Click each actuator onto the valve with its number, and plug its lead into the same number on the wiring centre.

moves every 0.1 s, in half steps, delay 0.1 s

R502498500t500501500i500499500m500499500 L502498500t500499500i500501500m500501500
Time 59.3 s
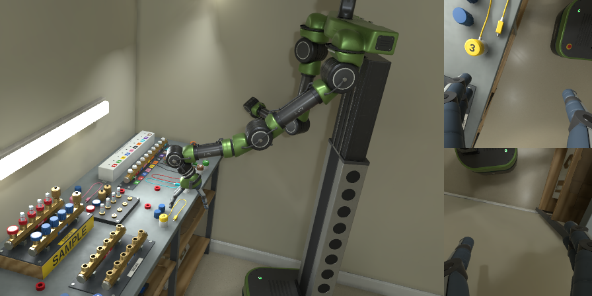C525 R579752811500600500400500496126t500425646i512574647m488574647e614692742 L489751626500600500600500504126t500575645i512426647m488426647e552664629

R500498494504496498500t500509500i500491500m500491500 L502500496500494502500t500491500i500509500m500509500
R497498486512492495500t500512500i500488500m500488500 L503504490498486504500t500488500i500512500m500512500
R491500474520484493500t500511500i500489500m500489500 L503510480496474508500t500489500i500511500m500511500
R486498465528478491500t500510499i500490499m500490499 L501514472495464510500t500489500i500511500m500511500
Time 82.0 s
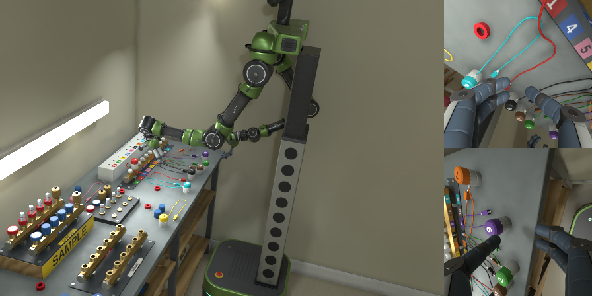C525 R523771808445582514583556497050t500466645i512533647m488533647e640688805 L448762740544590498464520591020t500518645i512481646m488482646e512703703

L638562503504510458500t500504502i500499501m500498501
L622550504504510464500
L600536503505508472500
L564522501503506482500
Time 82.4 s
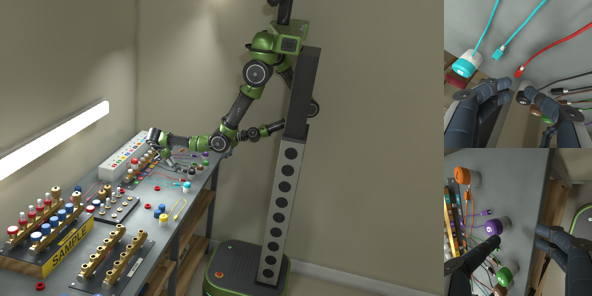C525 R523772808445582514583556497050t500466645i512533647m488533647e640688805 L468771741562578497474524593019t500518645i512482646m488483646e519706702

L534510500501502490500
hold
hold
hold
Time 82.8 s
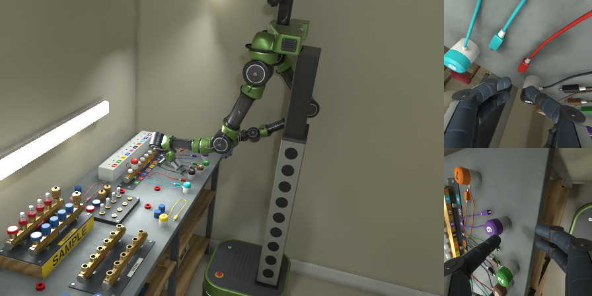C525 R523771808444582514583556497050t500466645i512533647m488533647e640688805 L475773741567575497477525594021t500519646i512482646m488482647e522707702

hold
L502518498
L500534496500498500500
L500548496500498498500
L500550498
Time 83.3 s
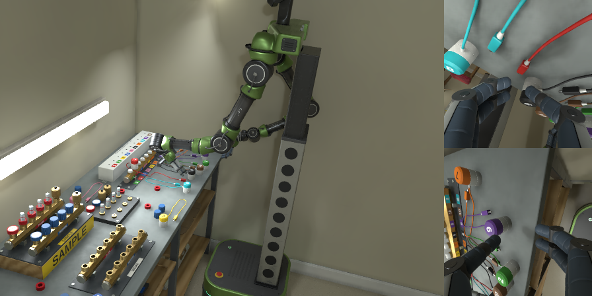C525 R523771808444582514582556497050t500466645i512533647m488533647e640688805 L475775741567574497477525594021t500519646i512482646m488482647e521707702

L500544498
L500536498
L502524498
hold
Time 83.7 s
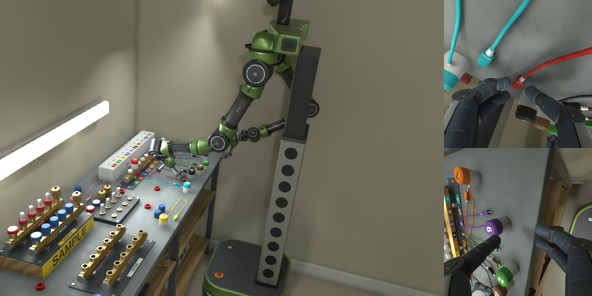C525 R523772808445582514583556497050t500466645i512533647m488533647e640688805 L474782741568574497476525594021t500519646i512482646m488482647e518705703

hold
Lt500496500i500504500m500505500
hold
Lt500497501i500504500m500505500
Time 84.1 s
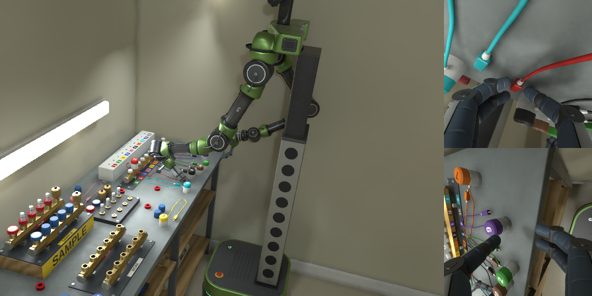C525 R523771808444582514582556497050t500466645i512533647m488533647e640688805 L474783741567574498476525594018t500517645i512482646m488482647e517705703

Lt500497501i500504500m500505500
Lt500497501i500505500m500505500
Lt500496501m500505500
Lt500498500i500505500m500505500
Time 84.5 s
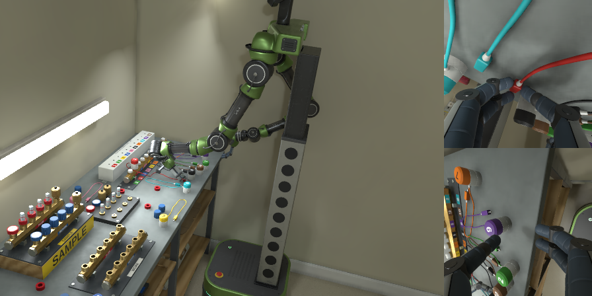C525 R523771808444582514582556497050t500466645i512533647m488533647e640688805 L474783741567574498476525594008t500512645i512485647m488489647e518705703

Lt500501500i500501500m500506500
Lt500498499i500502499m500501499
Lt500483492i500513495m500511495
Lt500469482i500524489m500522488
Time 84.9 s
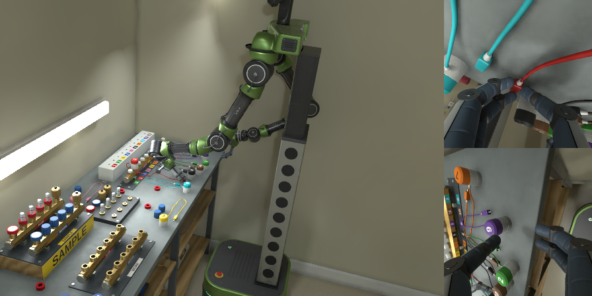C525 R523771808444582514582556497050t500466645i512533647m488533647e640688805 L474783741568574497476525594006t500512646i512486647m488492647e517705703

Lt500463473i500532482m500529482
Lt500466474i500534481m500523486
Lt500470478m500519488
Lt500472480i500536480
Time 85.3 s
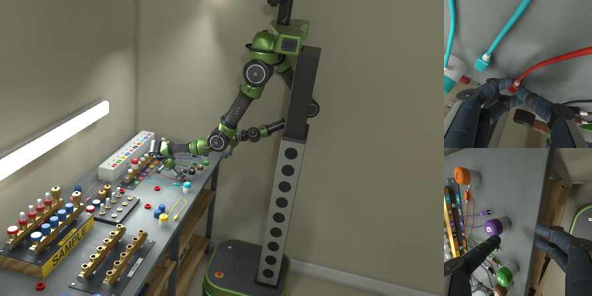C525 R523772808444582514582556497050t500466645i512533647m488533647e640688805 L474783741567574497476525594000t500504642i512484647m488502641e517705703

hold
hold
L502478498500500504500
L500448498501500510500
L488410499501502520500t500474483i500535481m500516490
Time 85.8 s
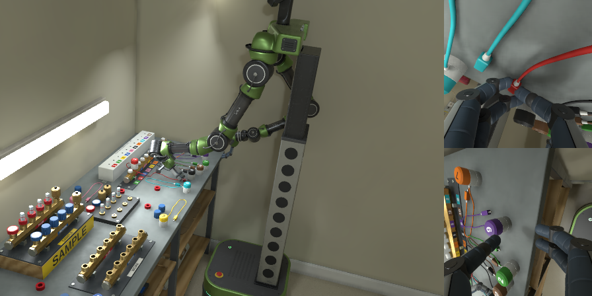C525 R523772808444582514582556497050t500466645i512533647m488533647e640688805 L474783741567574497476525594000t500504642i512484647m488503641e518705703

L474384497502504530500t500479487i500531484m500512493
L458370496502504536500t500483492i500527487m500508496
L444366495504504540500t500480488i500530484m500511493
L432370496504504540500t500476485i500532482m500514491
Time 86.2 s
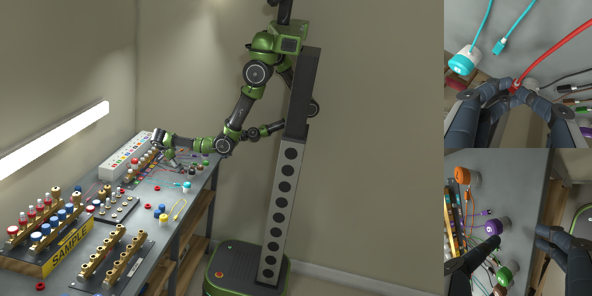C525 R523771808444582514583556497050t500466645i512533647m488533647e640688805 L470768741556582497474521594000t500505643i512485647m488502642e525708701

L422374494502506540500t500472481i500535480m500517489
L414380495502506540500t500471480i500536479m500518488
L409384493502506542500
L404390493502504542500t500473482i500535480m500515490
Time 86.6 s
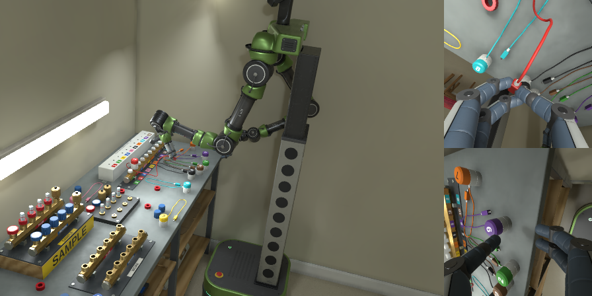C525 R523771808444582514582556497050t500466645i512533647m488533647e640688805 L459749740537593497473514595000t500504643i512485647m488503641e524708701

L400396493502504542500t500478487i500531483m500511493
L394402494502504542500t500484492i500527487m500507496
L389406492502504542500t500489495i500523489m500503498
L383414492502506542500t500490496i500522490m500502499
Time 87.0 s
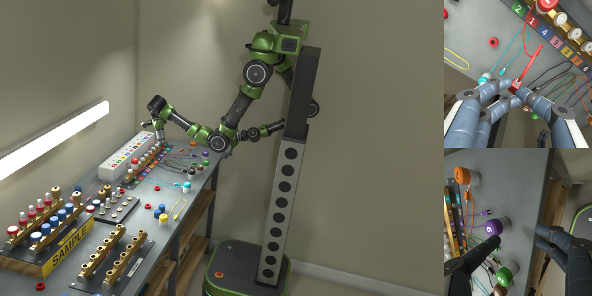C525 R523771808444582514582556497050t500466645i512533647m488533647e640688805 L443733739516599498472507596000t500505643i512485647m488503642e517705702

L379422492502506542500m500503498
L375432493502506542500
L371444491502504544500
L367460491502504546500
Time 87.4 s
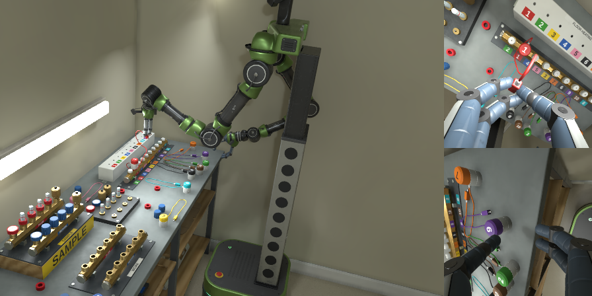C525 R523771808445582514583556497050t500466645i512533647m488533647e640688805 L423720738494600499475500597000t500506644i512485647m488501642e508701704

L363480489502504546500t500484492i500524488m500507496
L365510491503506548500t500481489i500527486m500510494
L373540491503506548500t500477487i500530484m500512493
L391574492503506550500t500474484i500532482m500514491
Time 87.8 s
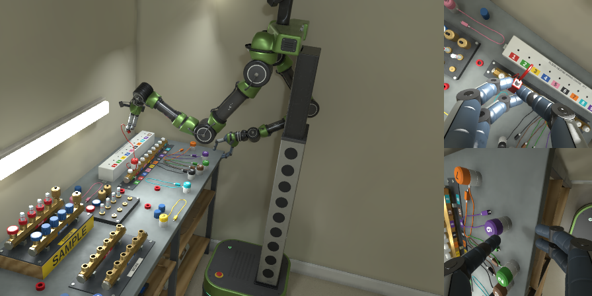C525 R523771808445582514583556497050t500466645i512533647m488533647e640688805 L402716737471596500478493597000t500506644i512485647m488502642e500697703

L413602493503504550500t500472481i500535479m500516489
L438626495505504550500t500471480i500536478m500517489
L460640496505504548500i500537477m500517489
L480646497505506548500
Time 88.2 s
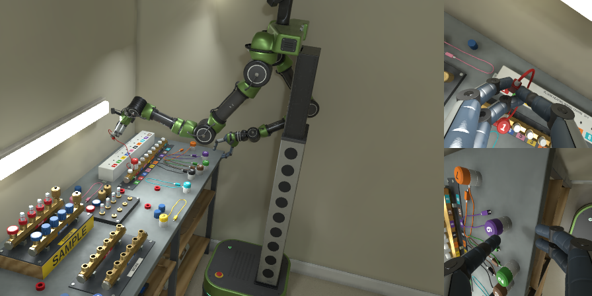C525 R523771808445582514583556497050t500466645i512533647m488533647e640688805 L385729736448585503484487598000t500505643i512485647m488504641e501697702

L494646496502504544500
L502628494502502534500
L506602494501500522500
L506564494
